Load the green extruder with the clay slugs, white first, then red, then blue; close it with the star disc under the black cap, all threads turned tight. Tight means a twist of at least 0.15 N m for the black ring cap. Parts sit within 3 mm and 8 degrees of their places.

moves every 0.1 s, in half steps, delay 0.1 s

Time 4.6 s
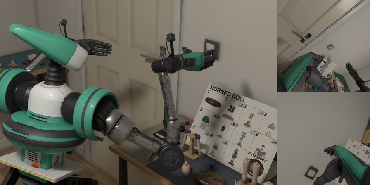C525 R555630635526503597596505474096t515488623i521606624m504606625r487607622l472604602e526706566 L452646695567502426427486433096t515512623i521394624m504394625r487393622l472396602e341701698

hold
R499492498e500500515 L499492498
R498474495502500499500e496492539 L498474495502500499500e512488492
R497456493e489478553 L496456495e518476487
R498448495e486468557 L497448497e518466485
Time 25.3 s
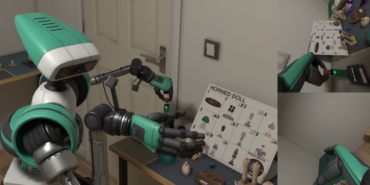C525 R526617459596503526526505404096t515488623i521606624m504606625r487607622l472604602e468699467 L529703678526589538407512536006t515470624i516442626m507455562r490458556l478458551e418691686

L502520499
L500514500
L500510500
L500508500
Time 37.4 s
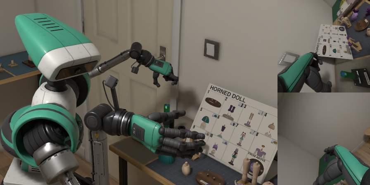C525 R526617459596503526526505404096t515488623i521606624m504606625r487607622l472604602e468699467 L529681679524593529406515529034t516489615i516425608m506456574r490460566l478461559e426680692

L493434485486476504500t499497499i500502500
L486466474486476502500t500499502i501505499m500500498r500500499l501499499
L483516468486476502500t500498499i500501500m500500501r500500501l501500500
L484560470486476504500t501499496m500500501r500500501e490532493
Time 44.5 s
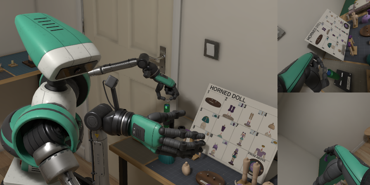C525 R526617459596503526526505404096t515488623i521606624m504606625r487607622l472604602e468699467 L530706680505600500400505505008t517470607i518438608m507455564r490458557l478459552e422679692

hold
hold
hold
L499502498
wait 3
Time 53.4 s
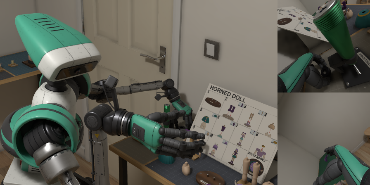C525 R526617459596503526526505404096t515488623i521606624m504606625r487607622l472604602e469699467 L550748692500600500423500564035t515480625i523429625m506429625r490460566l479461560e457692678

Lt500495500i500505500m500505500
Lt499500500i500502500m500501500
Lt500493498i500503499m500503498l500500499
L498496501500498500500t501486497i500505499m500506498r500500497l501500497
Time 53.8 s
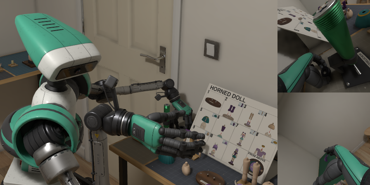C525 R526617459596503526526505404096t515488623i521606624m504606625r487607622l472604602e469699467 L550748692500600500423500564033t515479625i523432626m506431626r490460566l478461559e457692678

L498478501500496500500t502481495i499507498m500508497
L500458500500494500500i499508498r500500497
L500436500500484500500t501483496i499510498m500509497r500500497l501499497
L500422500500472500500m500510497
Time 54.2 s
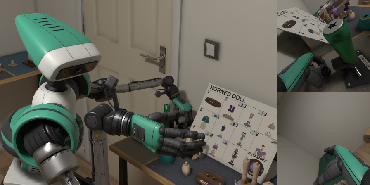C525 R526617459596503526526505404096t515488623i521606624m504606625r487607622l472604602e469699467 L550740692500600500419500559030t515476624i524431625m506431625r490460562l479461556e454690680

L500412500500466500500r500500497
L499410498499464498500m500509497r500499497l500500498
L496410495499464498500e467462528
L488412492500464500500r500499497l500500498
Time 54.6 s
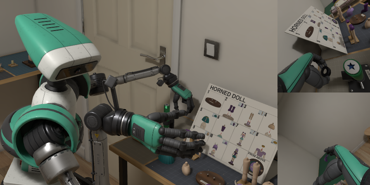C525 R526617459596503526526505404096t515488623i521606624m504606625r487607622l472604602e468699467 L549722692500600500407500536030t515477624i524432626m506432625r490459559l479460553e447684686

L476416487500464500500
L466424478498466501500
L455440470498466501500t502483496r500499499l500499499
L448454464498468501500e443458520
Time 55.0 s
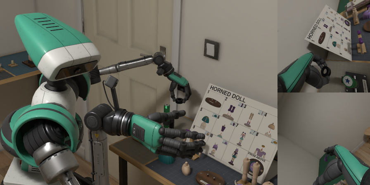C525 R526617459596503526526505404096t515488623i521606624m504606625r487607622l472604602e468699467 L544707689500600500401500514030t515477624i524432626m506432625r490459557l479460552e439677691

L446466459498472501500e454502506
L445476461498472501500i498509497r499498499l500499499e464536494
L454488472498476501500
L467500485500480500500
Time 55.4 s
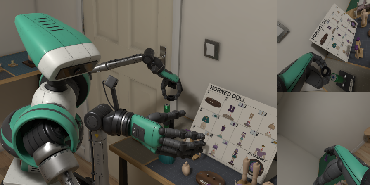C525 R526617459596503526526505404096t515488623i521606624m504606625r487607622l472604602e468699467 L533700681501600500400501492030t516477624i524432625m506432625r490457556l478458551e429675693

L481506491501488502500
hold
hold
hold
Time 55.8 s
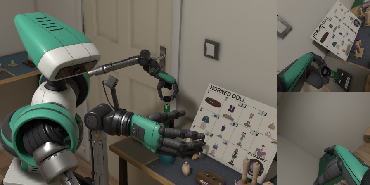C525 R526617459596503526526505404096t515488623i521606624m504606625r487607622l472604602e468699467 L530701679500600501401500485030t516477624i523432625m506432625r489457556l478458550e426679692

hold
hold
L500512500
L500524500
L498526501
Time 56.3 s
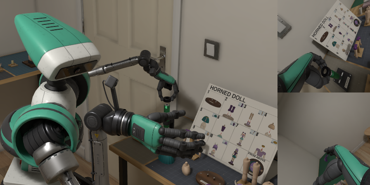C525 R526617459596503526526505404096t515488623i521606624m504606625r487607622l472604602e468699467 L529704679500600500401500485030t516477624i523432625m506432625r489457556l478458550e426681691

L500520500
L500516500
L500514500
L500512500
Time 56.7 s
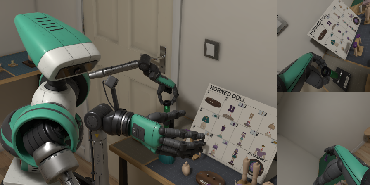C525 R526617459596503526526505404096t515488623i521606624m504606625r487607622l472604602e468699467 L529707679500600500401500485030t516477624i523432625m506432625r489457556l478458550e425682691

L500510500
L500506500
hold
hold
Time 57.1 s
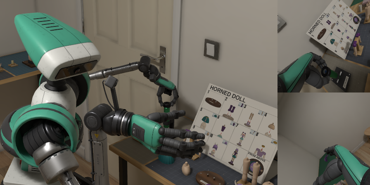C525 R526617459596503526526505404096t515488623i521606624m504606625r487607622l472604602e468699467 L529709679500600500401500485030t516477624i523432625m506432625r489457556l478458550e425683690

L500502500500522500500
L500502500500548500500
L499502498499572503500
L499502498501590502500
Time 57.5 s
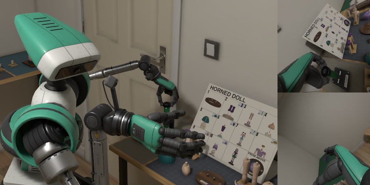C525 R526617459596503526526505404096t515488623i521606624m504606625r487607622l472604602e468699467 L529709679500600500400500508030t516477624i523432625m506432625r489457556l478458550e425683690

L499502498500596500500
L497502499498596501500
L497502499498590501500e561484499
L498502501500584500500
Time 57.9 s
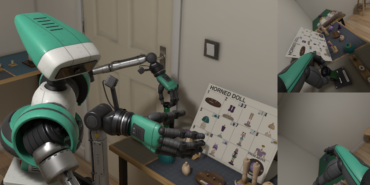C525 R526617459596503526526505404096t515488623i521606624m504606625r487607622l472604602e468699467 L529709679500600500434500575030t516477624i523432625m506432625r489457556l478458550e435676692

L497502499500586500500
L496502500501594502500
L497502497501588502500
L497502497501572502500e566484476
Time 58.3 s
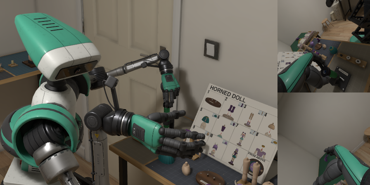C525 R527617459596503526526505404096t515488623i521606624m504606625r487607622l472604602e468699467 L529709679501600500492500600030t515477624i523432625m506432625r489457556l478458550e453680685

L497502497501560502500e549472486
L497502499501556502500e540464491
L497502497501554502500e533452496
L497502497501552502500e525440497
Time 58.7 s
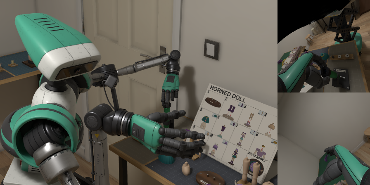C525 R526617459596503526526505404096t515488623i521606624m504606625r487607622l472604602e468699467 L529709679501600500530500595030t515478624i523433625m506433625r489457556l478458550e460675684

L497502499501550502500t501481496i500506499m500506498e523434494
L497502499500546500500e524442491
L497502499500530500500
hold
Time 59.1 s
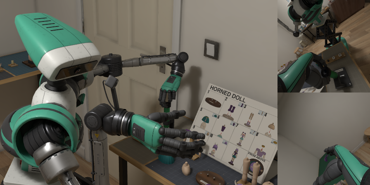C525 R526617459596503526526505404096t515488623i521606624m504606625r487607622l472604602e468699467 L529708679501600500560500580030t516479624i524434625m506434625r489457556l478458550e466662682

hold
L497502499501504502500t500484497i499505499m500504499e502490499
L497502499501506502500t500494499i500502499m500502499e499488498
L497502499501500502500t501500500i500499500m500499500e500494500
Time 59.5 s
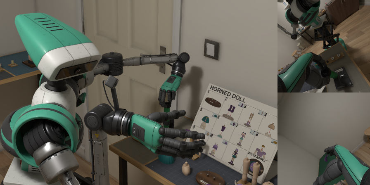C525 R526617459596503526526505404096t515488623i521606624m504606625r487607622l472604602e468699467 L529709679500600500564500577031t515479624i524433625m506433625r489457556l478458550e467660682

L497502499500488500500t501501500i500499500m500499500
L497504499500450500500t500501500i500498500m500498500
L498502501500412500500t500502500i500497500m500497500
L498498501500392500500t500504500i500493500m500494500r500501501l500500501
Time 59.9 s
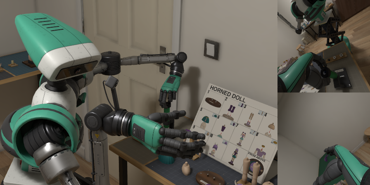C525 R527617459596503526526505404096t515488623i521606624m504606625r487607622l472604602e468699467 L529709679500600500535500594035t515482625i524431625m506431625r489457556l478458550e460660686

L498496501500386500500i500493500m500493500r500502504l500502504
L500496500499386498500t500501500r500501503l501503504
L500498500499386498500t500499499r500502506l501501503
L500498500499386498500t500498500r500501504l501500502
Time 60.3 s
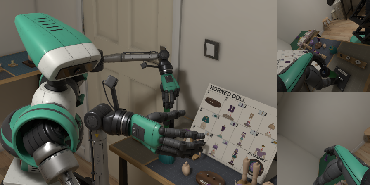C525 R526617459596503526526505404096t515488623i521606624m504606625r487607622l472604602e468699467 L529709679499600501455498589045t515484624i524425625m506424625r490459560l478461554e439659694

L500498500498388496500m500499500r500500504l501500502
L500498500498396496500r500499503l500500502
L501496497498406496500i500499500r500500502e448492502
L501498497498410496500r500500502l500500502
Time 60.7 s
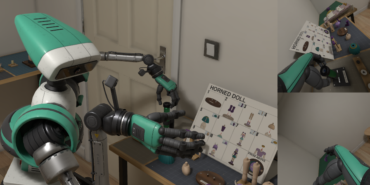C525 R526616459596503526526505404096t515488623i521606624m504606625r487607622l472604602e468699467 L529709679499600500409499541044t516483625i524424625m506424625r490459564l478460557e426656695

L502498499499410498500
L502496499499410498500r500501501
L502498499502404499500l501500501
L500500500502396499500r500501501
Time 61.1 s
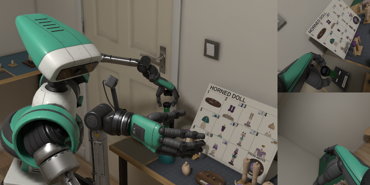C525 R526616459596503526526505404096t515488623i521606624m504606625r487607622l472604602e469699467 L529709679500600499403499476044t516483625i524424625m506424625r490459565l478460558e422655695

L503498501502392499500
L503498501500390500500l500500501e590516494
L503500501500388500500
L500496500503390501500
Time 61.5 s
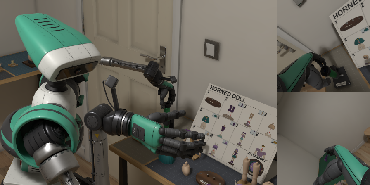C525 R526616459596503526526505404096t515488623i521606624m504606625r487607622l472604602e468699467 L529709679501600499458499409044t516483625i524423625m506424625r490460566l478461559e440659694

L497502499502406504500
L499500498501426502500
L499500498499438503500e554502478
L498502496499438503500e552472479
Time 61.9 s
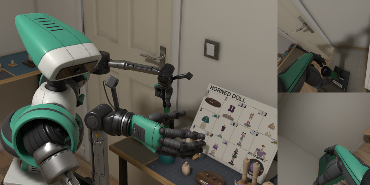C525 R527617459596503526526505404096t515488623i521606624m504606625r487607622l472604602e468699467 L529709679501600500510500401044t516483625i524423625m506424625r490460566l478461560e452661690

L501500497499434503500e550444475
L500498500499428503500e548442471
L500494500500436500500e538452474
L498500501500462500500
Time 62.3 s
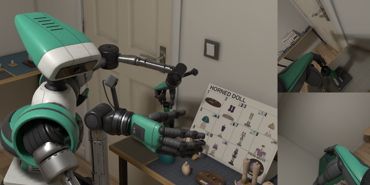C525 R526617458596503526526505404096t515488623i521606624m504606625r487607622l472604602e468699467 L529709679500600500561500420044t516483625i524423625m506424625r490460566l478461560e464651683

L501498502500488500500
hold
hold
L499500498500496500500t499496500i500503501m500503501
L499500498500494500500t499495500i500504501m500504501
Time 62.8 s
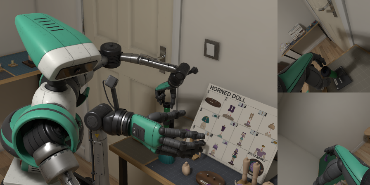C525 R526617459596503526526505404096t515488623i521606624m504606625r487607622l472604602e468699467 L529709679500600500565500424044t515483625i524424625m506424625r490460566l478461560e465650683

L500500500500500500500t500495500i500505500m500505500e499490498
L498500501500506500500t500495500i500506500m500506500e496492502
L498498501500512500500t500495500i500506500m500506500
L498502501500522500500t500500499i500506500m500505500
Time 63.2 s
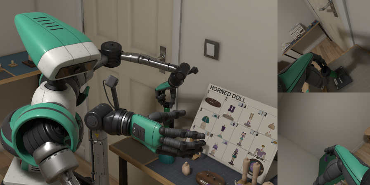C525 R526616459596503526526505404096t515488623i521606624m504606625r487607622l472604602e468699467 L529709679500600500565500424034t515478625i524429626m506429626r490460566l478461560e465649682

L503498501500556500500i500500499m500506500
L501498502500590500500t500494499i499504499m500503499
L500498500500606500500t501487498i499507499m500505498r500500497l501500498
L502498499502610499500t502480496i499510498m500508496e416510538
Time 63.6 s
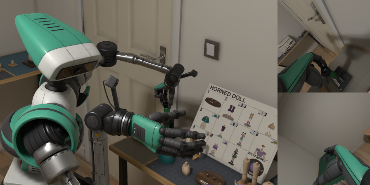C525 R526617459596503526526505404096t515488623i521606624m504606625r487607622l472604602e468699467 L529709680500600500522500402031t515478624i524431625m506433626r490460566l478461560e455651689

L502498499502610499500t501480495m500509496r500500497l501500497
L501498497499610498500i498510497r500500497l501500497
L499498498500610500500r500500497
L499498498502608499500m500510496r500500497l500500498
